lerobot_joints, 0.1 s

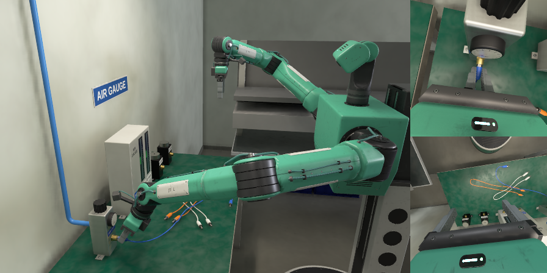R joints 127 45 -99 94 -62 105 -129, 554 -252 445, 0 0 -100, 0 100 0, 110. L joints 95 34 -122 68 83 -38 -139, 830 307 63, 53 -3 -85, -5 -100 0, 12. Torso joints 573. Camera 453 1135 734, 12 -93 -34, -99 -13 1
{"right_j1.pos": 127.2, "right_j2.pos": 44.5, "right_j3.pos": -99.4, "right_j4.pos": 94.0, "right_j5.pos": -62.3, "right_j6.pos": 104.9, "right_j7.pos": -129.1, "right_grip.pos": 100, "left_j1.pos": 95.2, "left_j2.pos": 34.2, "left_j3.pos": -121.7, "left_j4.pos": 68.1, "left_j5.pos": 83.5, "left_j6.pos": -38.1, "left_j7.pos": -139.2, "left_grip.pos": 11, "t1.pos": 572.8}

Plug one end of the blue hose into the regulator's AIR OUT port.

{"right_j1.pos": 127.3, "right_j2.pos": 44.6, "right_j3.pos": -99.4, "right_j4.pos": 94.0, "right_j5.pos": -62.3, "right_j6.pos": 104.9, "right_j7.pos": -129.0, "right_grip.pos": 100, "left_j1.pos": 95.3, "left_j2.pos": 34.7, "left_j3.pos": -121.8, "left_j4.pos": 68.9, "left_j5.pos": 82.6, "left_j6.pos": -37.5, "left_j7.pos": -138.1, "left_grip.pos": 26, "t1.pos": 572.9}
